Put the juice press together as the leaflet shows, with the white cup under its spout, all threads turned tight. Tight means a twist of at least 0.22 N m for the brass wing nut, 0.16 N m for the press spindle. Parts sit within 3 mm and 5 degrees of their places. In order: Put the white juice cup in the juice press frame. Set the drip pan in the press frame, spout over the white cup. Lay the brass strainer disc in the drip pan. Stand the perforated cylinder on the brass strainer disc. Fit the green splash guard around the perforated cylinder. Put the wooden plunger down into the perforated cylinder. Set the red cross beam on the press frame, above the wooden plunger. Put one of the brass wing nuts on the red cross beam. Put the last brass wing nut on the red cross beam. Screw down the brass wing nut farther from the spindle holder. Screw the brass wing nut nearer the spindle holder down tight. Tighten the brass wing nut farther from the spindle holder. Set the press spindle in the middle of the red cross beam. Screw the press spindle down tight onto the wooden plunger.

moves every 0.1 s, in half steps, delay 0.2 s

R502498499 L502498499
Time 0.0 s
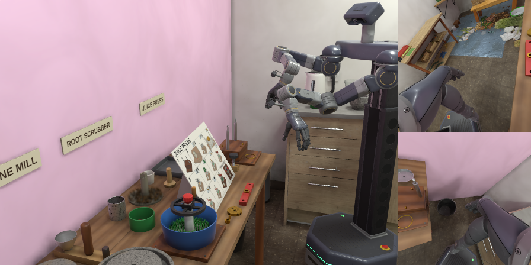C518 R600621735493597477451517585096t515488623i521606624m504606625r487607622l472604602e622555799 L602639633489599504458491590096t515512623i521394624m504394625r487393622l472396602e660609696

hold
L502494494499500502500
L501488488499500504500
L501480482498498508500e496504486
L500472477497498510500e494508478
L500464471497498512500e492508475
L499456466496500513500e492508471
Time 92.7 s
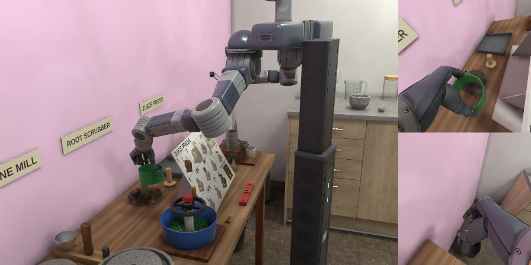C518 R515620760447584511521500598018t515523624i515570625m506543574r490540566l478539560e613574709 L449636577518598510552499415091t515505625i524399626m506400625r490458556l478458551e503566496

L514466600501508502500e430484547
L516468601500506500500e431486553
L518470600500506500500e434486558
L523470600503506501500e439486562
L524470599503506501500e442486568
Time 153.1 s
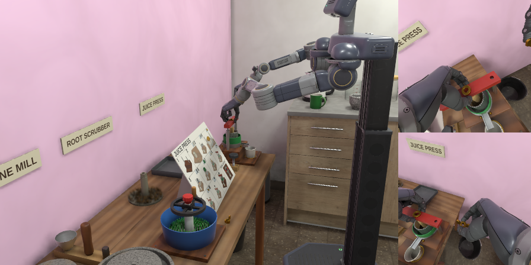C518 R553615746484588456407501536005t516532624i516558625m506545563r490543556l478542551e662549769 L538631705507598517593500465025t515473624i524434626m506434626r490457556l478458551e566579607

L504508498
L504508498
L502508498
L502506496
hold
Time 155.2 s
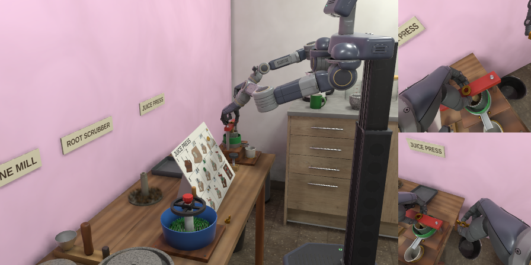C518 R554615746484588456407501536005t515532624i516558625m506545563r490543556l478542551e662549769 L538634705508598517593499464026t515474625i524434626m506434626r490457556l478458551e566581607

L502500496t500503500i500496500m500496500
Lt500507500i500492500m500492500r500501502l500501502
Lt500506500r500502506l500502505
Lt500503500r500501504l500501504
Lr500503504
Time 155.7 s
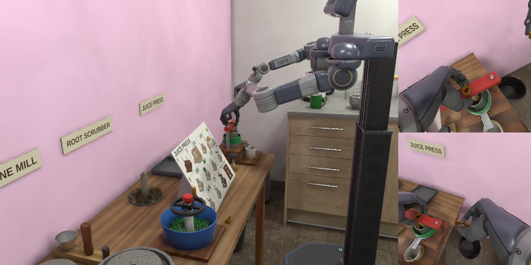C518 R553615746484588456407501536005t515532624i516558625m506545563r490543556l478542551e662549769 L538634705508598517593499464039t515480625i524427626m506427626r490457557l478459552e566581607

Li499500500r500502504l500500502
L502488498
L502472496
L500466494r500500502l501500502
L500468494
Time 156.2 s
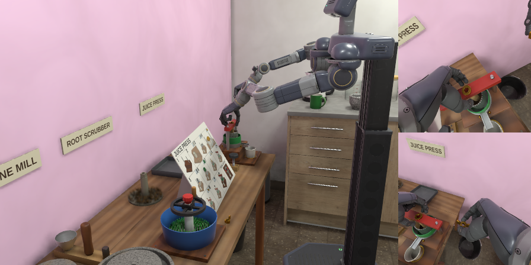C518 R553615746484588456407501536005t515532624i516558625m506545563r490543556l478542551e662549769 L538633705508598517593499465043t515482625i523424626m506424626r490461564l478460557e566580607

L502478496r500499501
Lr500499501l500500501
Ll500501501
L502498498
hold
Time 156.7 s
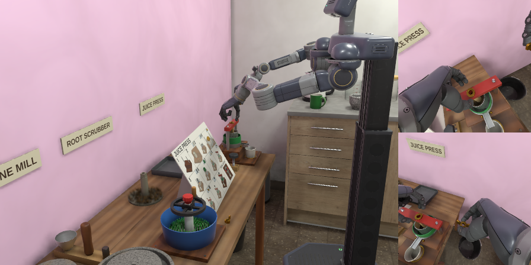C518 R553615746484588456407501536005t515532624i516558625m506545563r490543556l478542551e662549769 L538627704508598517593499464043t515482625i523424626m506424626r490460566l479461559e565578606

hold
hold
L502498496
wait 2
Lm500501499
Lt500501500i500498500m500502499
Lt500509501i498489502m499512493
Lt500520501i495478501m499528474
Lt500526498i493476498m500529461
Lt500522497i494482496m501517462
Lm501505474
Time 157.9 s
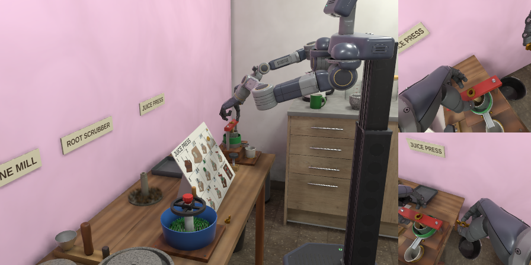C518 R553615746484588456407501536005t515532624i516558625m506545563r490543556l478542551e662549769 L538627704508598517593499464054t515495626i520407628m505446609r490460566l479461559e565578606

Lm500501489
Lm500501495
Lt500498501i499502501m500500498
R497496488500498500500 L501496480t500490502i499510501
R493492474500496500500 L498492456t500488502i499512501e492498462
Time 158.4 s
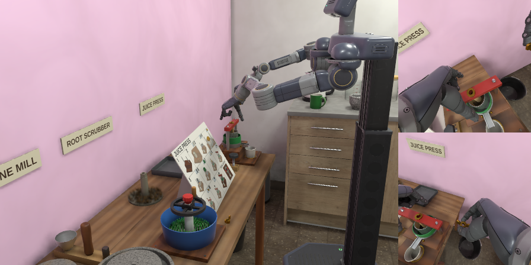C518 R553615746484588456407501536005t515532624i516558625m506545563r490543556l478542551e662549769 L538627704508598517593499464071t515513623i516397625m506457576r490460566l479461559e565578606

R483506451500490500500 L494490428498500502500t500487501i500512500e491496438
R476528431502484502500 L491486408496502502500t500491500i500510500e494500420
R472540425502482502500 L492488396i500510500e499502408
R474540429500482500500 L494492390496504500500t500497498i500511500e507502401
R479532443500486500500 L498496390496504500500t500492499i500511499e515502403
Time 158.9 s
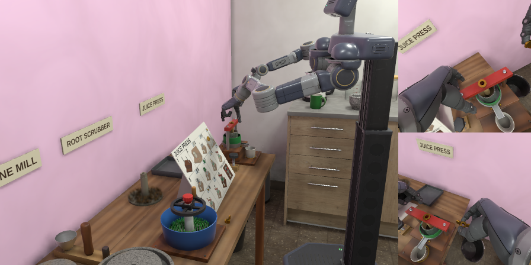C518 R549619735487588455404500527005t515532624i516558625m506545563r490543556l478542551e652550770 L536625688507598516593500464046t515496626i515414626m506456575r490460566l479461559e564578588

R488524459500492500500 L502502392494504502500t500489500i500511500e523506403
R495512476 L508510391494504502500t500488500i500505500e531506404
L510516391494504502500t500489500i500504500e541510406
L514524393494504502500t500494500e549510409
L516530395494504502500i501509499m500500499r500500499e555508413
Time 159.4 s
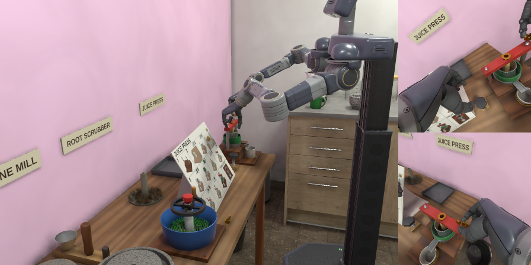C518 R545626723492588454402500518005t515532624i516558625m506545563r490543556l478542551e643553769 L536626658505599512592500461028t515484624i515427626m506456574r490460566l479461559e571580560

L516532395494504502500t500498500i500501500m501500500r499500500e561506416
L516532395494506502500t501495499i501505499m500500499r500500499e568502422
L514532395494506502500t500499500i499497500m500500501r500500501e572496428
L510532395494504502500t500497500i500502500r501500500e574490434
L506532395494504502500t499499501i499497501e573486442
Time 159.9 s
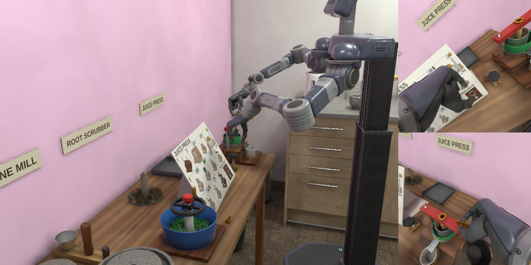C518 R545625723492588454402500519005t515532624i516558625m506545563r490543556l478542551e643553769 L540634629503600506590500457018t515478624i516433625m506456574r490460566l478461559e590582537

L502534396494504502500t500499500e569480450
L496534396494504502500r499500500e564476458
L492534396494504502500e556470465
L488534398494504502500e543466474
L482534399494504502500e531466480
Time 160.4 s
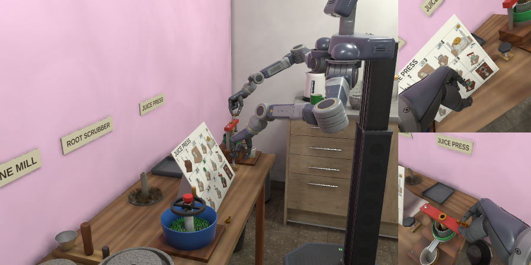C518 R545625723492588454402500519005t515532624i516558625m506545563r490543556l478542551e643553769 L540644601501600501588500453019t515477624i515430626m506456575r490460566l479461559e609576524

L478534399494504504500e517464487
L474534401494504504500e508468492
L468534402494506504500
L465534404494506504500
L463534404494504502500
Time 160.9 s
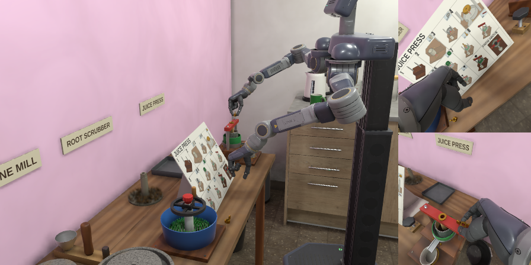C518 R545625723492588454402500519005t515532624i516558625m506545563r490543556l478542551e643553769 L534653573498600496586500450019t515477624i515430626m506456575r490460566l478461559e614567520

L463534406494504502500
L467534412494506504500
L472536421494504504500
L481534441496504502500e491540517
L488530467496504502500e489528515
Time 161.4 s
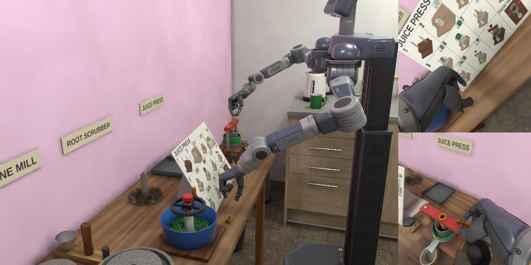C518 R545625723492588454402500519005t515532624i516558625m506545563r490543556l478542551e643553769 L523663548495600492584500446019t515477624i515430626m506456575r490460566l478461559e616581523

L495520486
hold
L502500500
L502498500
hold
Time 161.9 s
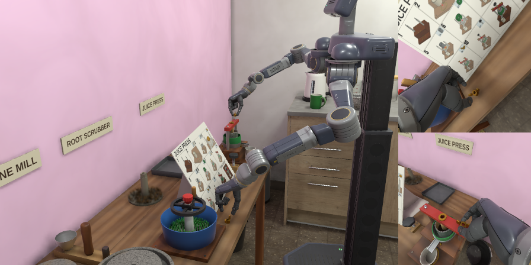C518 R545625723492588454402500519005t515532624i516558625m506545563r490543556l478542551e643553769 L521669541494599490583500445019t515477624i515430626m506456575r490460566l478461559e615586525

R502502500500500502500t502511497i502490497
R502506500
R502508500500500502500
R502508500
R502508500
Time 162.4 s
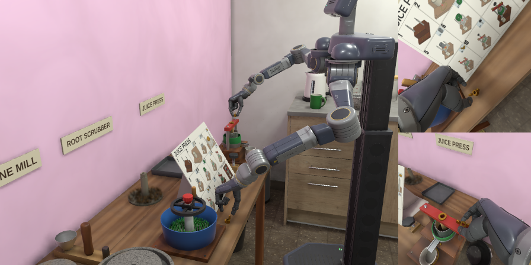C518 R545627723491588454402499519004t516532624i516559626m506545563r490543556l478542551e643554769 L521669541493599490583500445019t515477624i515430626m506456575r490460566l478461559e615586525

R502508502
R502508502
R504508500
R504508500
hold
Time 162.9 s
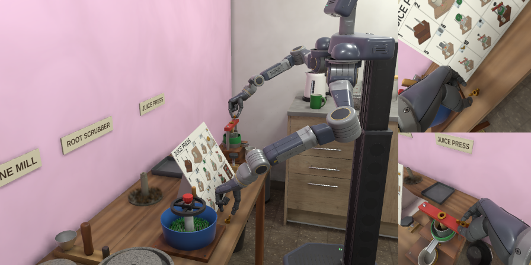C518 R544629723490588454402499519004t517533624i516559626m506545563r490543556l478542551e643555769 L521669541493599490583500445019t515477624i515430626m506456575r490460566l478461559e615585525

hold
hold
R504500502494500502500
R502498502488500503500t498509497i501489496
R502496504486500503500
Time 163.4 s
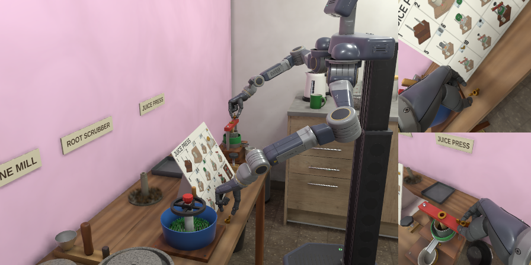C518 R544629723490587452402499519004t518533624i516559626m506545563r490543556l478542551e644557770 L521669541493599490583500445019t515477624i515430626m506456575r490460566l478461559e615586525

R502492504484498503500
R500490502486498503500
R500492500490500503500
R502494500494500502500e502512498
hold
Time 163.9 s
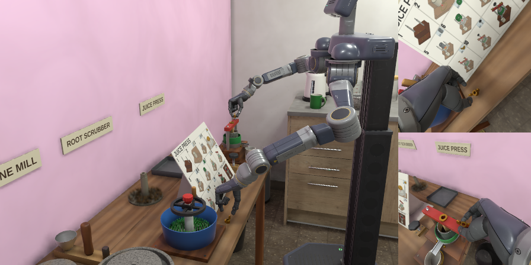C518 R544627723488581442402499518004t515532624i516558625m506545563r490543556l478542551e649568769 L521669541493599490583500445019t515477624i515430626m506456575r490460566l478461559e615586525

hold
hold
R504500500506502502500
R504500500510502503500
R506500498510500503500
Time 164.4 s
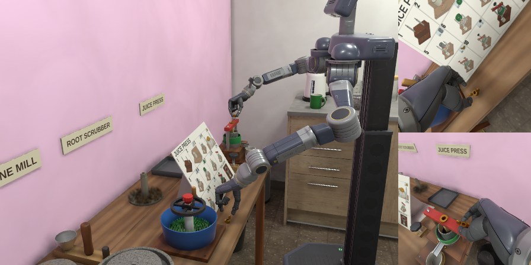C518 R544627723487581443402498518004t515532624i516558625m506545563r490543556l478542551e650567769 L521669541493599490583500445019t515477624i515430626m506456575r490460566l478461559e615586525

R506502498508500504500
R504506498
R502508500502500500500
R502508500
R502508502
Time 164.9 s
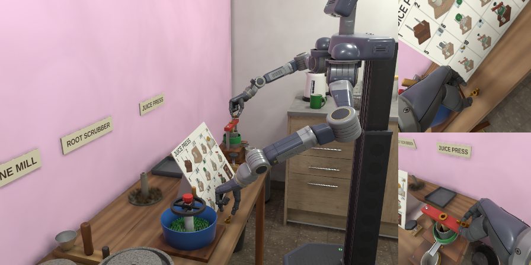C518 R545629723486584448402495518004t515532624i516558625m506545563r490543556l478542551e649564770 L521669541493599490583500445019t515477624i515430626m506456575r490460566l478461559e615586525

hold
Rt501511497
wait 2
Rt501505499i501496499
Rt499500500i500499500
Rt500498500i500502500
Rt499497500i499503500
Rt500497500i500504500
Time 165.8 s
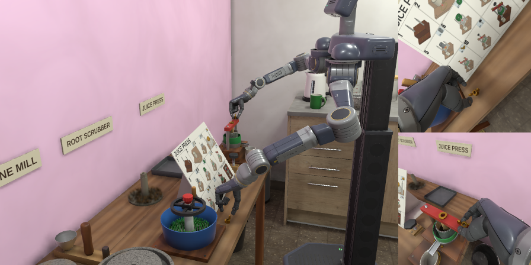C518 R545630723486584448402495518005t516531624i516558625m506545563r490543556l478542551e648564770 L521669541493599490583500445019t515477624i515430626m506456575r490460566l478461559e615586525

R502500500t499495500i499508500m500500502r500499502l500499501
Rt499495500m500500504r500496503l501497503
Rt499498500i499505500m500499504r500499505l500499504
Ri500503500m500499507r500499504l500499503
Ri500501500r500500507l500501504
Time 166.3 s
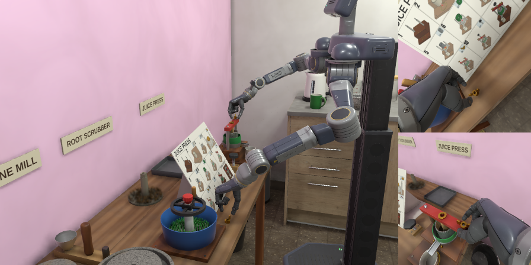C518 R545630723486584448402495518015t515525624i515566625m507545566r490540559l478539553e648564770 L521669541493599490583500445019t515477624i515430626m506456575r490460566l478461559e615586525

R502490502m500501504r500499505l501499505
R504474504m500500502r500500504
R504464508m500500502e504476502
R504466508r500500501e506480502
R504476504m500500502e502492500
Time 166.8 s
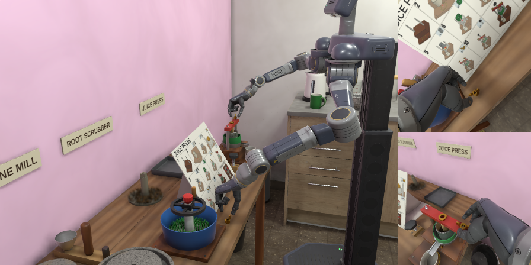C518 R545625724486584448402495518015t515526624i515568625m507544572r490540566l479539559e649562770 L521669541493599490583500445019t515477624i515430626m506456575r490460566l478461559e615585525

Re500498500
hold
hold
hold
L502512500
L502528500
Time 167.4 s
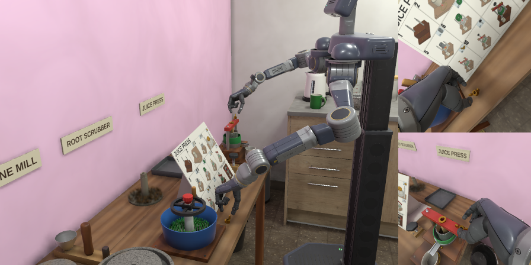C518 R545622725486584448402495518015t515526624i515568625m507544574r490540566l479539559e650560770 L521669541493599490583500445019t515477624i515430626m506456575r490460566l478461559e615585525

L502534500
L502532500
L502526500
L502518500
L502510500
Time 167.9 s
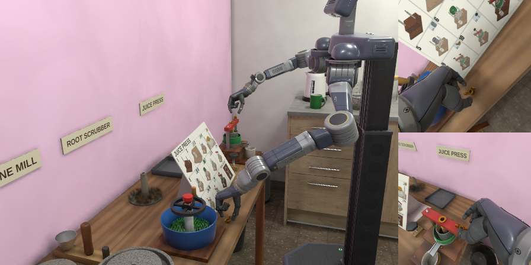C518 R545622725486584448402495518015t515526624i515568625m507544574r490540566l479539559e650560770 L521677541494599490583500445019t515477624i515430626m506456575r490460566l478461559e614592528

hold
hold
hold
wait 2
L502496502
hold
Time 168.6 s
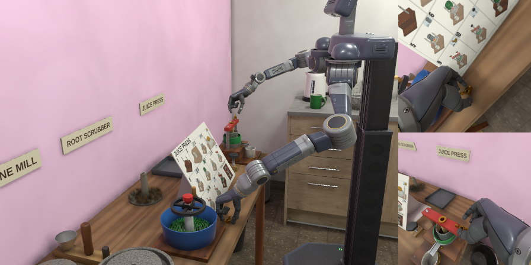C518 R545622725486584448402495518015t515526624i515568625m507544574r490540566l479539559e650560770 L521679541493599490583500445019t515477624i515430626m506456575r490460566l478461559e613593529

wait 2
Lt500495500i500507500
hold
Li500507499
Lt500496500i501507499
Lt500496500i501506500
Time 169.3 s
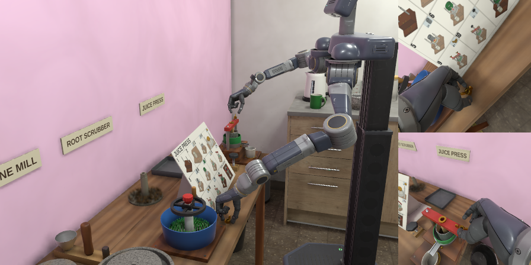C518 R545622725486584448402495518015t515526624i515568625m507544574r490540566l479539559e650560770 L521678541493599490583500445012t515473624i515435626m506456575r490460566l478461559e614593529

hold
Lt499500500i500501500
Lt500496499i500504498m500500499r500500499
Lt501491498i501508497m500500497r500500497l501499498
Lt502488496i502510496
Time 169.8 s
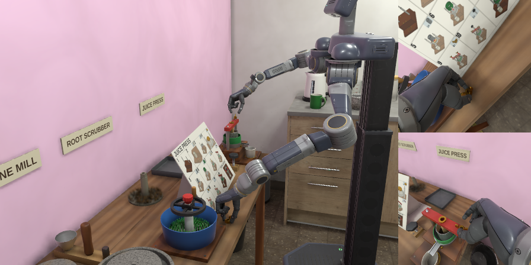C518 R545622725486584448402495518015t515526624i515568625m507544574r490540566l479539559e650560770 L521678541493599490583500445008t515471625i516440626m506456575r490460566l478461559e614593529

Lt501489497m500500497r500500497l501499497
Lt501489497i502511497m500500497r500500497
Lt501493498i501507498m500500497l500500498
Lt500496499i500504499m500500497r500500497l500500498
Lt501496499m500500497l500500498
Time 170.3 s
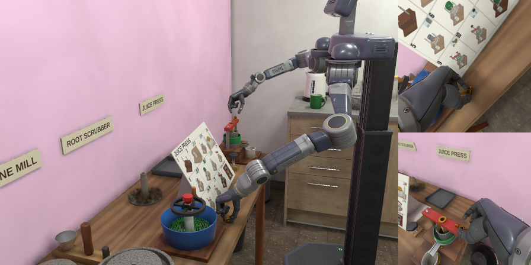C518 R545622725486584448402495518015t515526624i515568625m507544574r490540566l479539559e650560770 L521678541493599490583500445005t515469624i516441625m506456570r490460562l479460556e614593529

L500488506m500500497r500499498l500499498
L501468516e499472486
L504452536e497454478
L507442560e491440476
L508436580500502500500e479428479
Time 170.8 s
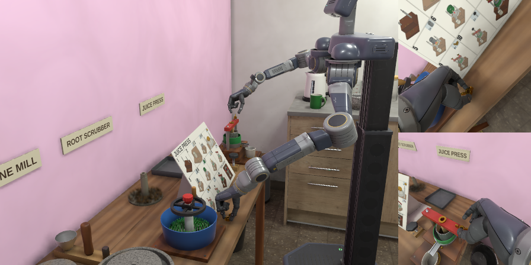C518 R545622724486584448402495518015t515526624i515568625m507544574r490540566l479539559e650560770 L521674544493599489583500445006t516469624i516441625m507456566r490459559l478459553e614587526

L509434588t500495499i501505499r500499500l501500501e469420486
L509436590502502500500t500494499i501507498l501500500e462416494
L509438590502502500500t500492498m500500499r500499499l500500499e456426504
L509442594t501493499m500499498r500499498
L509446598502502500500t501492498i501507498
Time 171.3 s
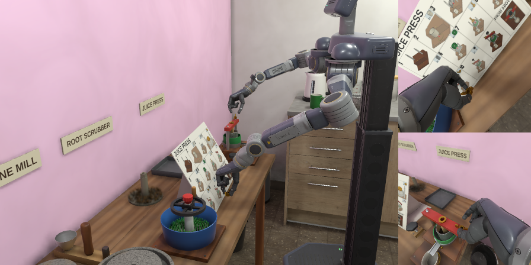C518 R545622725486584448402495518015t515526624i515568625m507544574r490540566l479539559e650560770 L522657565493599490582500443006t515469624i516441625m507456566r490458559l479459554e605566523

L510450600t501494498i501506498l500500499
L510454600500502500500t500496499i500504499l501500500
L510458602500502500500i501505499m500501501r500500501l501500501e455502527
L510462602500502500500m500501502
L510462602500504500500
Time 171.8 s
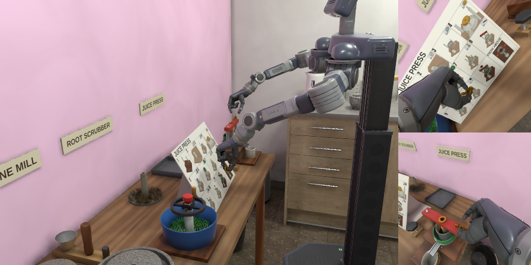C518 R545622725486584448402495518015t515526624i515568625m507544574r490540566l479539559e650560770 L525644592493599490581500441006t515469624i516441625m507455564r490458557l478459552e595562528

L510462602
L510462602502502500500e441500553
L510462602502504500500e441492557
L510462602e440490567
L510464602500502500500e442492573
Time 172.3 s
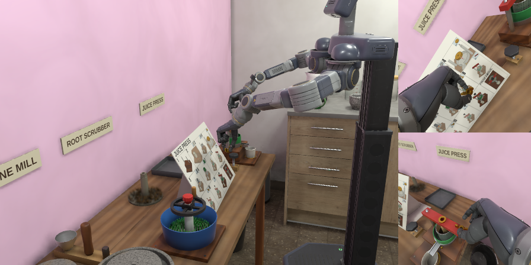C518 R545622725486584448402495518015t515526624i515568625m507544574r490540566l479539559e650560770 L527634620493599490579500439006t515470624i516441626m507456566r490458559l479459553e581563541

L512466604500504500500e446494579
L510468604e451494585
L510474604500502500500e455494593
L510480604500502500500e461494596
L512488606500502502500e469502598
